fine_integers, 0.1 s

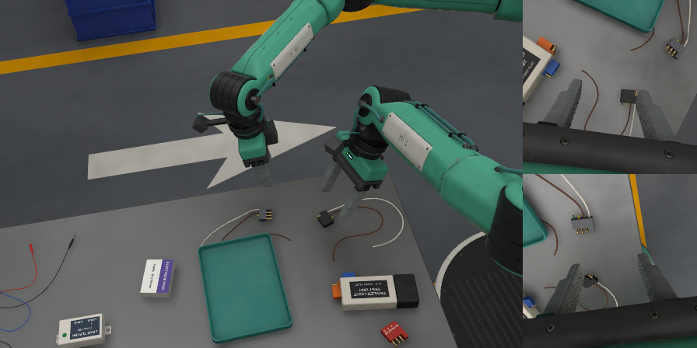R 696 -180 911, -19 4 -98, -20 -98 0, 62. L 592 -50 927, 43 9 -90, 19 -98 -1, 62. Camera 846 628 1843, -11 -64 -76, -97 25 -7
69593,-17961,91073,-30930,3178,3092,6174,59178,-4993,92666,-29972,-2899,-6880,6181

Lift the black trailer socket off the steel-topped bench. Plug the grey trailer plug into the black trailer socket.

71709,-16048,87935,-30686,3682,3489,6174,58126,-7970,89006,-29470,-3397,-8184,6181
